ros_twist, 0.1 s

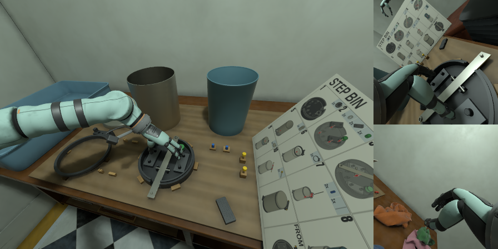R 474 -551 1176, 50 0 -87, 87 -1 50, 30, tips 13 18 104, 18 61 105, 3 61 105. L 507 199 866, 5 -3 -100, 1 100 -3, 81, tips 12 11 103, 18 -89 104, 3 -90 105. Base. Camera 234 23 1245, 73 24 -64, 25 -96 -8

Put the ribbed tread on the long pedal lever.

right_twist: {linear: {x: -0.014, y: 0.000, z: 0.120}, angular: {x: 0.00, y: 0.00, z: 0.00}}
right_gripper: {position: 0.030}
right_thumb: {thumb_x: 0.000, thumb_y: 0.000, thumb_z: 0.000}
right_index: {index_x: 0.000, index_y: 0.000, index_z: 0.000}
right_middle: {middle_x: 0.000, middle_y: 0.000, middle_z: 0.000}
left_twist: {linear: {x: -0.004, y: 0.000, z: 0.118}, angular: {x: -0.03, y: -0.04, z: -0.01}}
left_gripper: {position: 0.081}
left_thumb: {thumb_x: 0.000, thumb_y: 0.000, thumb_z: 0.000}
left_index: {index_x: 0.000, index_y: 0.000, index_z: 0.000}
left_middle: {middle_x: 0.000, middle_y: 0.000, middle_z: 0.000}
cmd_vel: {linear: {x: 0.000, y: 0.000}, angular: {z: 0.00}}
